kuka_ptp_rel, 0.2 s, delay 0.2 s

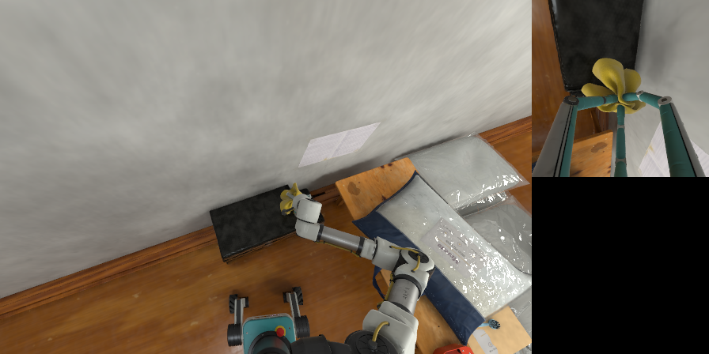R joints 54 48 -74 114 25 -71 83, 643 -187 520, 44 2 -90, 88 -22 43, 10, tips 0 -11 196, 11 5 198, -9 7 197. Torso joints 156. Base. Head -6 66. Camera 277 -13 1643, 40 -4 -91, -10 -99 0

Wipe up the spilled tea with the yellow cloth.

PTP_REL {A1 -0.68, A2 2.56, A3 1.68, A4 -2.73, A5 0.31, A6 2.82, A7 1.99}
